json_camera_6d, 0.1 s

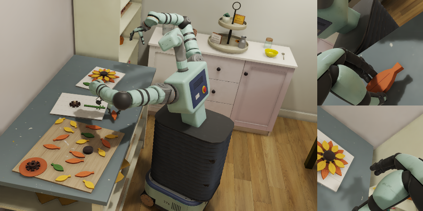R -142 -425 2171, -10 83 56, -86 -35 36, 81, tips 13 -10 103, 18 89 104, 3 90 105. L -256 46 1923, -9 82 56, -97 5 -23, 28, tips 12 -15 104, 18 -56 106, 3 -55 105. Base. Camera 1173, 10 -82 -56
{"right": {"position": [-0.142, -0.425, 2.171], "rotation": [-0.493, 0.445, -0.747, -0.865, -0.346, 0.364], "gripper": 0.081, "thumb": [0.013, -0.010, 0.103], "index": [0.018, 0.089, 0.104], "middle": [0.003, 0.090, 0.105]}, "left": {"position": [-0.256, 0.046, 1.923], "rotation": [0.215, 0.563, -0.798, -0.973, 0.050, -0.227], "gripper": 0.028, "thumb": [0.012, -0.015, 0.104], "index": [0.018, -0.056, 0.106], "middle": [0.003, -0.055, 0.105]}, "base": [0.000, 0.000, 0.000]}

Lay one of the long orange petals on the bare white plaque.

{"right": {"position": [-0.142, -0.425, 2.171], "rotation": [-0.493, 0.445, -0.748, -0.865, -0.346, 0.364], "gripper": 0.081, "thumb": [0.013, -0.010, 0.103], "index": [0.018, 0.089, 0.104], "middle": [0.003, 0.090, 0.105]}, "left": {"position": [-0.256, 0.046, 1.922], "rotation": [0.215, 0.563, -0.798, -0.973, 0.052, -0.226], "gripper": 0.013, "thumb": [0.013, -0.024, 0.103], "index": [0.018, -0.050, 0.104], "middle": [0.003, -0.054, 0.105]}, "base": [0.000, 0.000, 0.000]}
